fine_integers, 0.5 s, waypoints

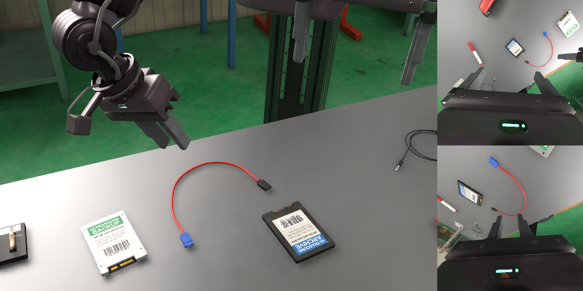R 560 -29 114, -31 37 -88, -11 -93 -35, 32. L 552 213 303, 0 0 -100, 0 -100 0, 110. Camera 1036 267 560, -70 -32 -64, -41 91 0
55958,-2852,11406,-27294,743,4639,3200,55176,21273,30319,-31412,4,26,11000

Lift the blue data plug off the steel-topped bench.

60583,751,8454,-28368,-6028,490,3200,55166,21294,30318,-31406,10,6,11000
